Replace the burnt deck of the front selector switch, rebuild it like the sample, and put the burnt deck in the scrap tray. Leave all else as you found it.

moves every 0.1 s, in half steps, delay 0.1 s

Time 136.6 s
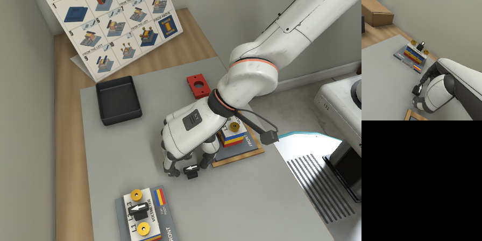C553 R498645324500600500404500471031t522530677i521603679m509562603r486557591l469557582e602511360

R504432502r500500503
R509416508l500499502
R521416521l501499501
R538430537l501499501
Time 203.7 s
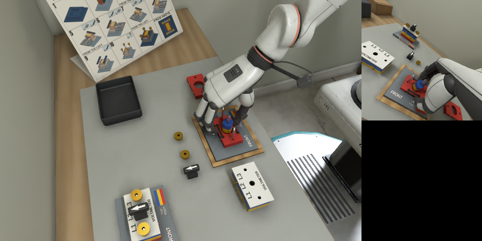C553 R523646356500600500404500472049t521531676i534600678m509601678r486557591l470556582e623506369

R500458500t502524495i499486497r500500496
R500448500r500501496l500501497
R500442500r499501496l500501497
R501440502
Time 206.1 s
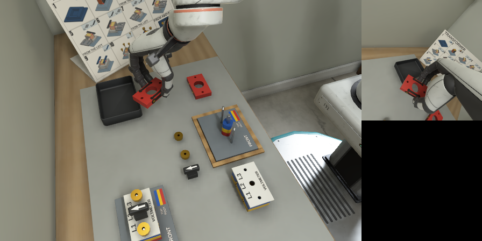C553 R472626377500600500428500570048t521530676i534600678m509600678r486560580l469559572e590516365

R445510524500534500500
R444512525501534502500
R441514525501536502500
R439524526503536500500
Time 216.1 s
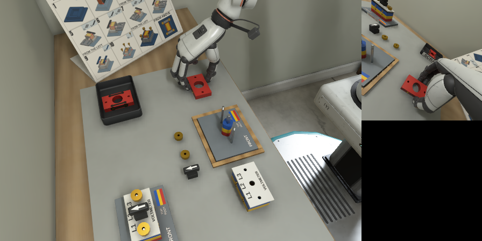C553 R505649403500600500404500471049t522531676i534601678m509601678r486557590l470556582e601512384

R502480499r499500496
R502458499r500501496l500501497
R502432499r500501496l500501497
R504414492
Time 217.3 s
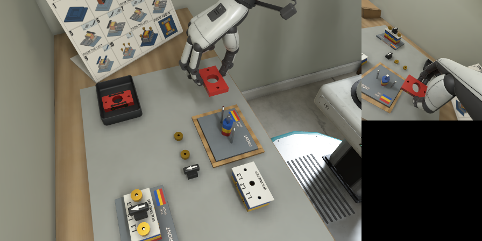C553 R515622376500600501405500470048t522531676i534601678m509601678r486560579l469559572e633505368

R537502407
R529508425
R516518452
R507518477
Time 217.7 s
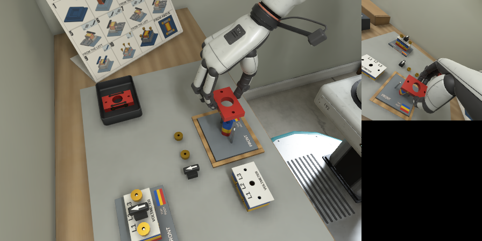C553 R522623358500600501405500470048t522531676i534601678m509601678r486560579l469559572e640506368

R502508493
hold
hold
hold
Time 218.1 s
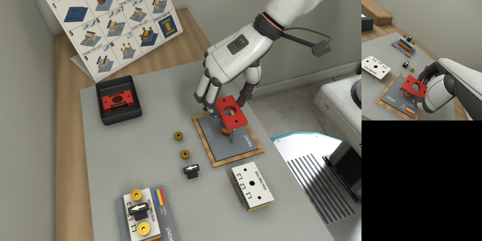C553 R523625356500600500405500470048t522531676i534601678m509601678r486560579l469559572e640505368

hold
hold
R498500501
hold
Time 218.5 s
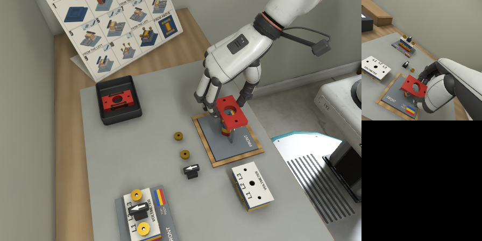C553 R523625356500600500405500470048t522531676i534601678m509601678r486560579l469559572e639505368

hold
R501498502
hold
R501500502
R503506500500502500500
R503510500
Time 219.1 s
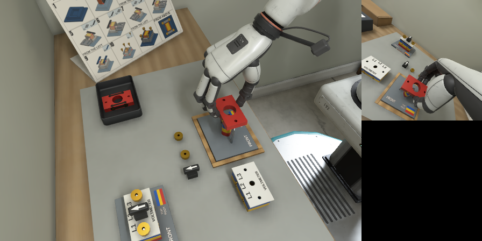C553 R523625356500600500405500470048t522531676i534601678m509601678r486560579l469559572e639505368

R503510500
R500510500
R500510500
R500510500
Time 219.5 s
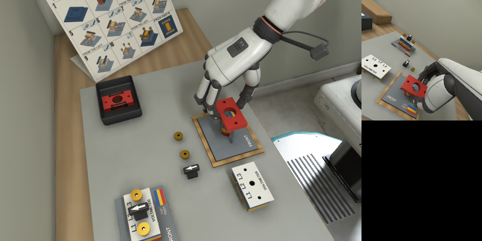C553 R523628356500600500404500471048t522531676i534601678m509601678r486560579l469559572e638505368

R501510502
R501510502
R500510500
R502510499
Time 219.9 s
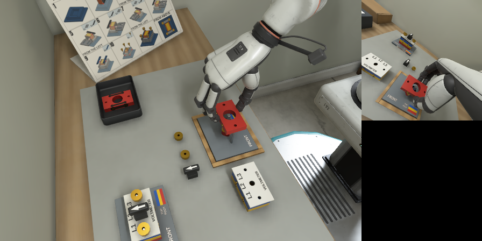C553 R523630356500600500404500471048t522531676i534601678m509601678r486560579l469559572e636505368

R502510499
R501510502
R501510502
R500510500
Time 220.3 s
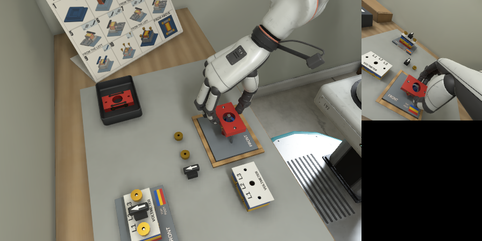C553 R523633356500600500404500471048t522531676i534601678m509601678r486560579l469559572e634505368

R502510499
R501510502
R501510502
R500510500
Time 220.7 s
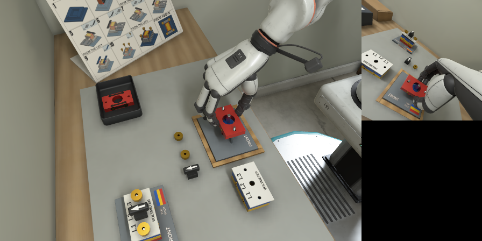C553 R523635356500600500404500471048t522531676i534601678m509601678r486560579l469559572e632505368

R502510499
R500510500
R501510502
R501510502
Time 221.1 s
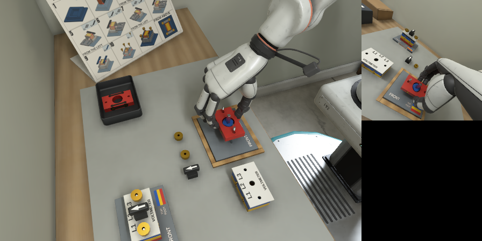C553 R523638356500600500404500471048t522531676i534601678m509601678r486560579l469559572e630505368

R500510500
R502510499
R503510500
R501510502
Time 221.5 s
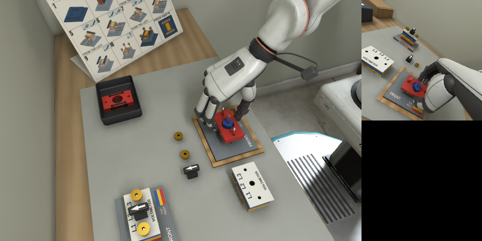C553 R523640356500600500404500471048t522531676i534601678m509601678r486560579l469559572e628505368

R500512500
R502510499t503525494r500501500
R503510500
R501510502
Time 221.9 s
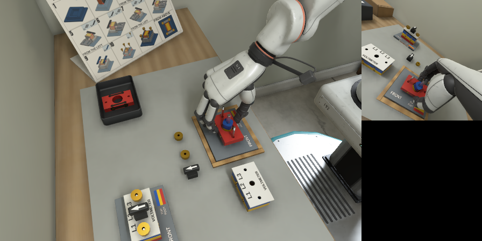C553 R523643356500600500404500471048t522531676i534601678m509601678r486560579l469559572e626505368

R500510500
R500510500
R503508500
hold
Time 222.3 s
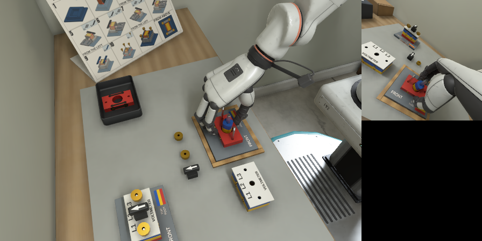C553 R523646356500600500404500471048t522531676i534601678m509601678r486561580l469559572e623506369

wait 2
Rt501514497i499493498m499493498
Rt500501500i500499500m500499500
Rt500499500i500501500m500501500
Rt500499500i500501500m500501500
Rt500498500i500502500m500502500
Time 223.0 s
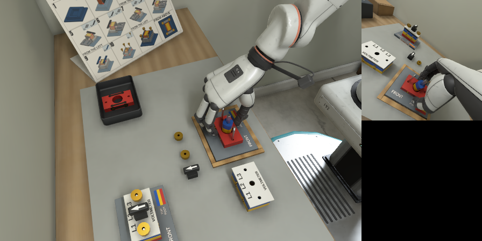C553 R523646356500600500404500471053t522529677i534603678m509603678r486561580l469559572e623506369

R500500500t500498500i500502500m500502500
Rt500493500i500508500m500508500r500498503l500499502
Rt500491500i500512500m500513500r500495505l500499505
Ri499512500m500512500r500498509l500498504
Ri499506500m500508500r500499506l501498507
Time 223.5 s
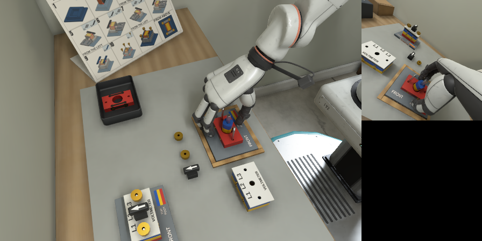C553 R523646356500600500404500471074t522520677i534615678m509615678r486557585l468558577e623506369

Ri500499500m500504500r500499504l501499505
Rr500500503
R500492500i500497500m499500500r500500503l501500502
R500474500m499499500r500500503l501500502
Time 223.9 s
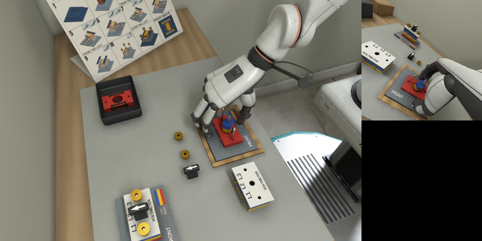C553 R523645356500600500404500471076t522519677i534614678m509618678r486557591l469557582e624506368

R500458500m500497500r500500503
R501448502m501496500l500499502
R501442502r500501501
R502442499t499500500m500498500
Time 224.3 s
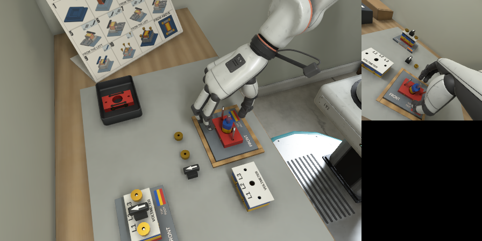C553 R523634356500600500404500471074t522519677i533613678m509615678r486557594l469556585e633505368

R503442488500500500500
R507444472
R514460442
R519480415
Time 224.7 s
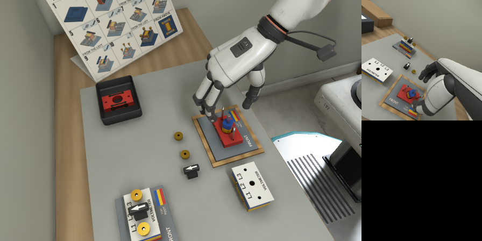C553 R525623349499600500404500471073t521519677i533613678m509614678r486557594l469555585e643506369

R522494403
R523498402499498498500
R523500405
R523502402
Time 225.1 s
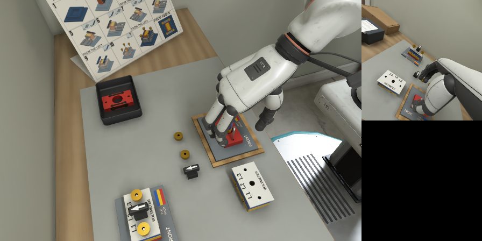C553 R529622329500600501405500470073t521519677i533613678m509614678r486557594l469555585e644506372

R521516409
R518534421
R514544446
R508544474
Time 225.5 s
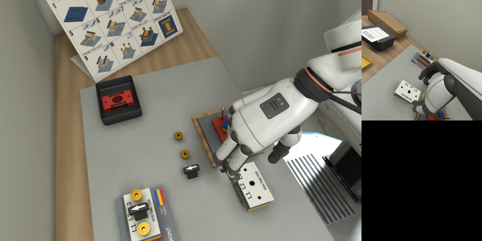C553 R533628312500600501405500470073t521519677i533613678m509614678r486557594l469555585e636505370

R504532495
hold
hold
hold
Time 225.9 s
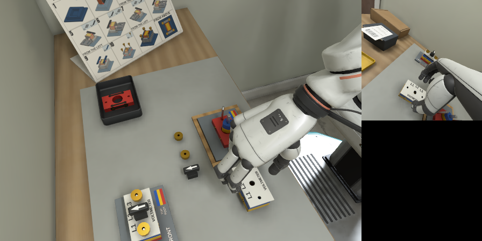C553 R533632311500600500405500470073t521519677i533613678m509614678r486557594l469555585e633505369

hold
hold
R500500503
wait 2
R500510503
R501522502
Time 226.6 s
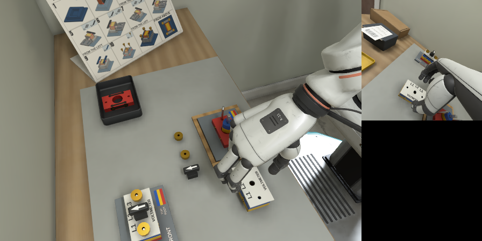C553 R533632311500600500405500470073t521519677i533613678m509614678r486557594l469555585e633505368

R501534502
R501540502
R501542502
R501538502
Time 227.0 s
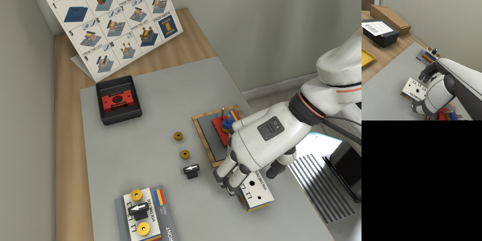C553 R533640311501600500405501470073t521519677i533613678m509614678r486557594l469555585e626505364

R501534502
R500526500
R502516499
R503508500
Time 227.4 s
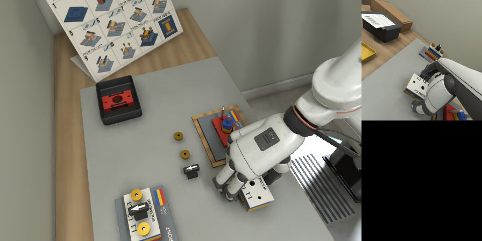C553 R533647311501600500405501470073t521519677i533613678m509614678r486557594l469555585e622506362

R501502502
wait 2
Rt500501500i500499500m500499500
Rt500505500i500495500m500495500
hold
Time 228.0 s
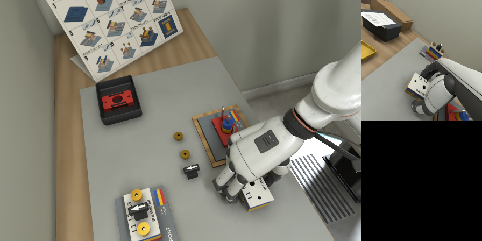C553 R533648311500600500405500470072t521520677i533613678m509613678r486557594l469555585e621506361

Rt500504500i500495500m500495500
Rt500504500i500495500m500495500
Rt500504500i500495500m500495500
Rt500504500i500495500m500495500
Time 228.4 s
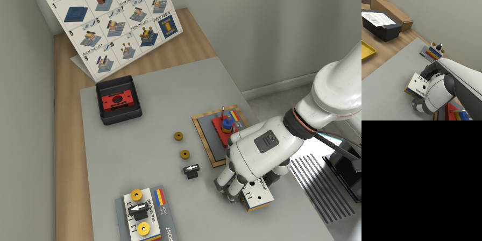C553 R533648311500600500405500470059t521526677i533606678m509606678r486557594l469555585e621506361

Rt500504500i500495500m500495500
Rt500504500i500495500m500495500
Rt500501500i500499500m500499500
Rt501509499i500496499m500497499r500500498l501500498
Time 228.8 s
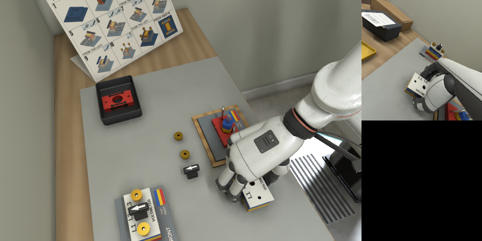C553 R533648311500600500405500470052t521528677i534601678m509601678r486557594l469555585e621506361

Rt501518496i499492498m500493497r500500496l501501496
Rt502523495i499489498m500490497r500500496
R501488502r500500496l501501496
R500474503t502522496i499488498m499489497r500500496l501501497
R498464501m499488497r500500496l501501497
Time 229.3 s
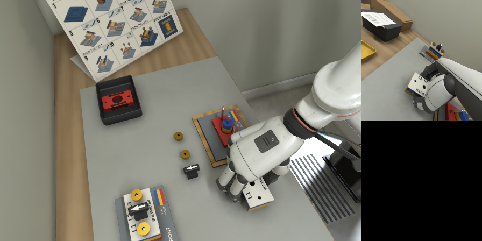C553 R534647311500600500405500470048t522531676i534601678m509601678r486557588l470557580e623506363

R498460501t501522495r500501496l500501497
R501458502
R501460502r499501496l500501497
R500460503
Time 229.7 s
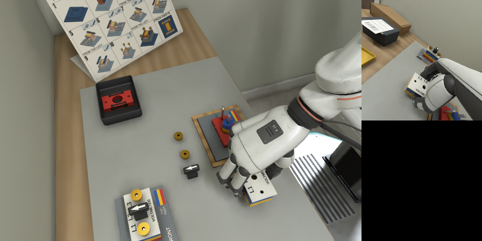C553 R533638311500600500405500470048t521530677i534600678m509600678r486558584l470558576e630505367

R497450515r499501497l500501497
R495438526
R492438536r500502498
R488452560
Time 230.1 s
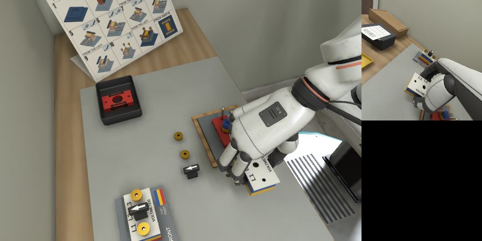C553 R532627315500600500405500470048t521530677i534600678m509600678r486559580l469559573e639506372

R482468582
R479484594
R477494598
R478500600
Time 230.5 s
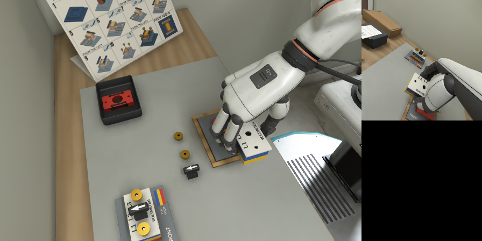C553 R529621330500600499405500470048t521530677i534600678m509600678r486560580l469559572e645506372

R477502603
R482510582
R489520551
R497520525
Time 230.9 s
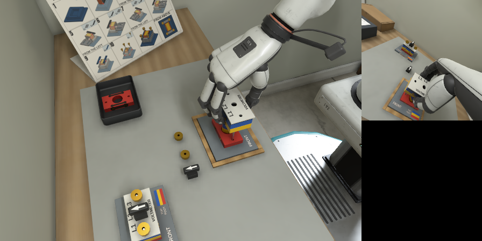C553 R524623351500600499405500470048t521530677i534600678m509600678r486560580l469559572e642506368

R500510510
hold
hold
R500498500501500502500
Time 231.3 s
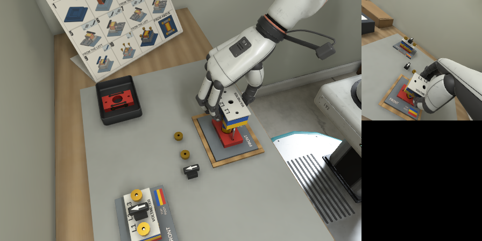C553 R524625353500600500405500470048t521530677i534600678m509600678r486560580l469559572e641506368

hold
R500500500
R500504500
R502508499
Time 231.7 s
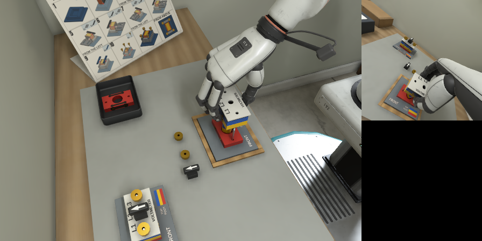C553 R524625353500600500405500470048t521530677i534600678m509600678r486560580l469559572e641506368

R502510499
R500510500
R500508500
R501508502
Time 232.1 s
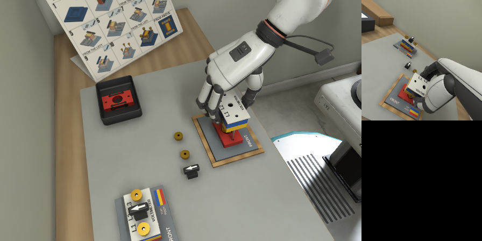C553 R523628353500600500405500470048t521530677i534600678m509600678r486560580l469559572e639505368

R501510502
R501510502
R500510500
R500508500
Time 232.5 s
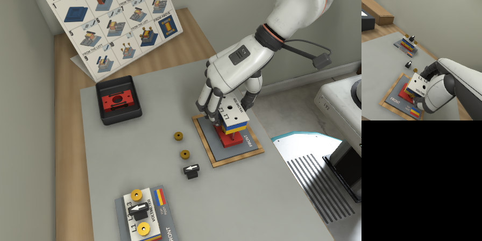C553 R524630353500600500405500470048t521530677i534600678m509600678r486560580l469559572e637505368

R501510502
R503510500
R501510502
R500508500
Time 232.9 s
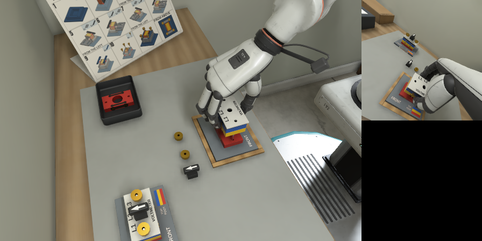C553 R524633353500600500405500470048t521530677i534600678m509600678r486560580l469559572e635505368

R500508500
R500508500
R501510502
R501510502
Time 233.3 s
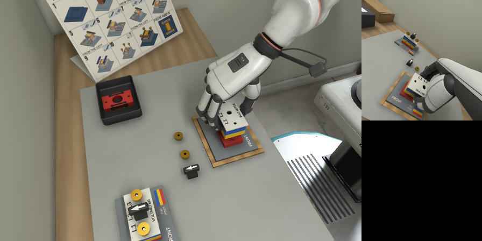C553 R523635353500600500405500470048t521530677i534600678m509600678r486560580l469559572e633505368

R501510502t503522495r499502499
R500510500
R501510502
R503508500
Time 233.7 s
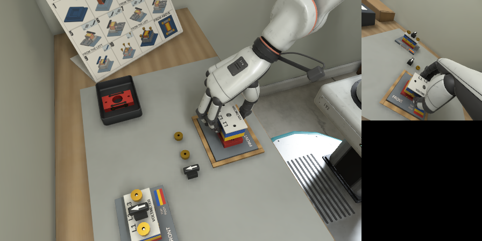C553 R523638353500600500405500470048t522530677i534600678m509600678r485561579l469559572e631505368

R502508499
R500510500
R501510502
R501510502
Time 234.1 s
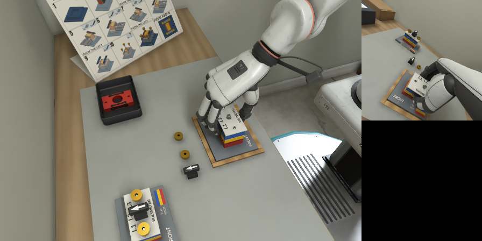C553 R524640353500600500405500470048t522530677i534600678m509600678r485561579l469559572e629505368

R501506502
hold
hold
R500500500t501517497i499491498m500492498
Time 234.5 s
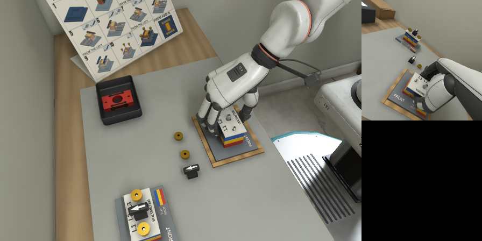C553 R524641353500600500405500470049t522530677i534600678m509600678r485561579l469559572e628505368

Rt500506499i500497499m500497499
Rt500499500i500501500m500501500l500500501
Rt500499500i500501500m500501500l500500501
Rt500499500i500502500m500502500l501500500
Rt500498500i500502500m500502500l501500500
Rt500495500i500507500m500506500r500499502l501499501
R501500502t500490500i500511500m500511500r500500505l500499502
Ri500510500m500511500r500499506l501496505
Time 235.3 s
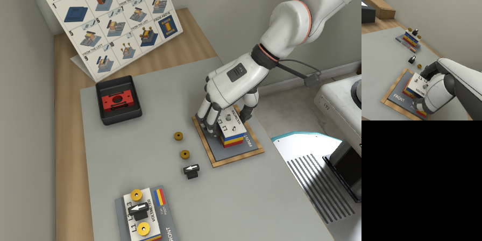C553 R524642353500600500405500470061t522524677i534607678m509606678r485561581l469559573e628505368

Rt500496500m500506500r501495507l501497508
Rr500497508
Rr500499506l501500505
R500496500r500500503
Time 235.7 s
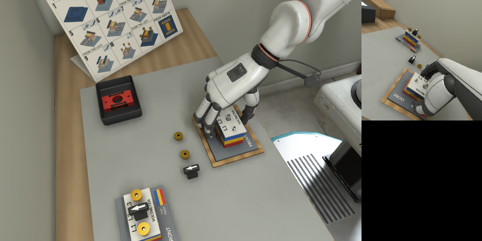C553 R524642353500600500405500470075t522518677i534614678m509614678r486557590l469555582e628505368

R503486500r500500502l501500502
R503474500r500500502
R503460500
R500450500
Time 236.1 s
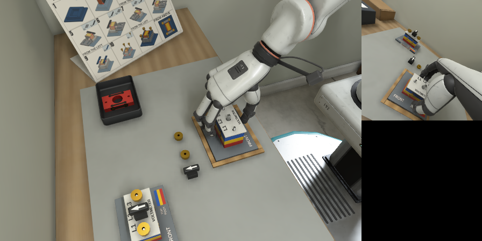C553 R524638353499600500405499470075t522518677i534615678m509614678r486557593l470555584e633505368

R497442502
R490444503
R470456500
R453474498
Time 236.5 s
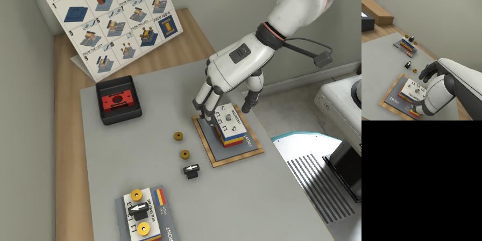C553 R522626353499600500405499470075t522518677i534615678m509614678r486557594l470555584e638505368

R453488498
R466496498
R484498499
R497498500
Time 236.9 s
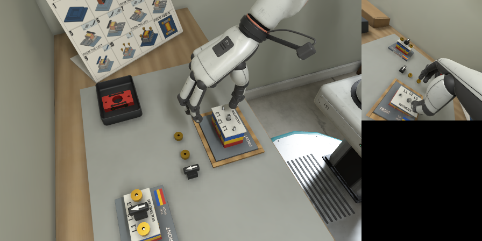C553 R513624352500600500405500470075t522518677i534615678m509614678r486557594l470555584e631505368

hold
hold
hold
hold
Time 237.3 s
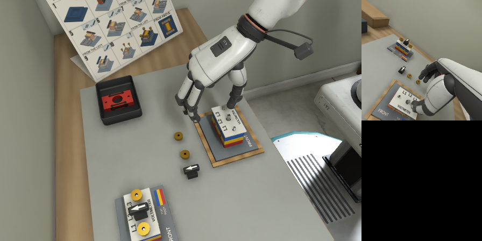C553 R513623352500600500405500470075t522518677i534615678m509614678r486557594l470555584e632505368

hold
R502500499
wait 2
R501498502
hold
Rt499499500i499502500m500499499
Rt499492501i497510501m499484493
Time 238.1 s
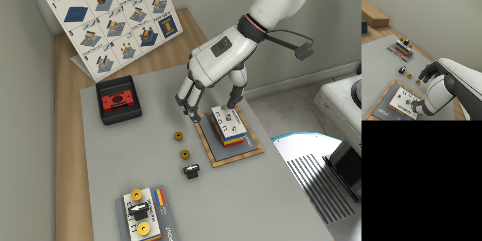C553 R514623352500600500405500470075t522518677i534615678m509614678r486557594l470555584e632505368

Rt499480501i493522501m498463473
Rt500473500i492523500m499455447
Rt501476497i492521496m501470443
Ri495511497m502488462
